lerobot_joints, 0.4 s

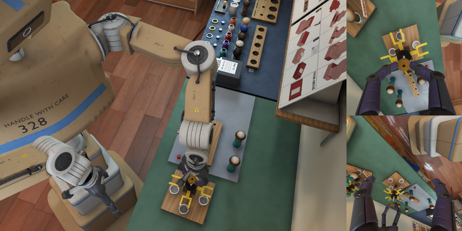R joints 114 0 -109 107 -54 10 33, 325 1 273, 6 21 -98, -97 25 0, 126, tips 0 -74 146, 0 74 147. L joints 99 23 -115 81 -70 11 161, 449 244 195, 0 0 -100, -97 -22 0, 23, tips 0 19 146, 0 -20 146. Torso joints 617. Base. Camera 661 -63 1151, -39 38 -84, 66 75 2
{"right_j1.pos": 114.1, "right_j2.pos": 0.4, "right_j3.pos": -109.0, "right_j4.pos": 107.0, "right_j5.pos": -54.3, "right_j6.pos": 10.5, "right_j7.pos": 33.5, "right_grip.pos": 100, "right_thumb_x.pos": 0.0, "right_thumb_y.pos": -74.5, "right_thumb_z.pos": 146.1, "right_index_x.pos": 0.0, "right_index_y.pos": 73.7, "right_index_z.pos": 146.7, "left_j1.pos": 99.1, "left_j2.pos": 23.1, "left_j3.pos": -114.6, "left_j4.pos": 80.5, "left_j5.pos": -70.3, "left_j6.pos": 11.1, "left_j7.pos": 160.6, "left_grip.pos": 18, "left_thumb_x.pos": 0.0, "left_thumb_y.pos": 19.5, "left_thumb_z.pos": 145.6, "left_index_x.pos": 0.0, "left_index_y.pos": -19.9, "left_index_z.pos": 146.4, "t1.pos": 617.3, "forward.pos": 0.0, "left.pos": 0.0, "turn_left.pos": 0.0}

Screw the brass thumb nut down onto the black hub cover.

{"right_j1.pos": 114.2, "right_j2.pos": 0.4, "right_j3.pos": -108.9, "right_j4.pos": 107.0, "right_j5.pos": -54.3, "right_j6.pos": 10.4, "right_j7.pos": 33.5, "right_grip.pos": 100, "right_thumb_x.pos": 0.0, "right_thumb_y.pos": -74.4, "right_thumb_z.pos": 146.1, "right_index_x.pos": 0.0, "right_index_y.pos": 73.6, "right_index_z.pos": 146.8, "left_j1.pos": 97.1, "left_j2.pos": 22.8, "left_j3.pos": -114.9, "left_j4.pos": 79.5, "left_j5.pos": -69.0, "left_j6.pos": 10.0, "left_j7.pos": 160.1, "left_grip.pos": 6, "left_thumb_x.pos": 0.0, "left_thumb_y.pos": 11.3, "left_thumb_z.pos": 142.3, "left_index_x.pos": 0.0, "left_index_y.pos": -6.2, "left_index_z.pos": 141.6, "t1.pos": 617.3, "forward.pos": 0.2, "left.pos": 0.1, "turn_left.pos": 0.0}
